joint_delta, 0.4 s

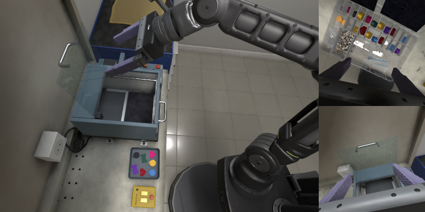R joints 62 -17 26 93 20 44 -37, 514 -501 358, 78 -18 -60, -22 -97 0, 110. L joints -27 26 -24 80 -10 77 7, 549 198 136, 0 0 -100, 0 -100 0, 110. Torso joints 555. Camera 482 -151 715, -15 -44 -89, -98 17 8

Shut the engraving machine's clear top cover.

R511654636323316470648500 L500500500499500501500500
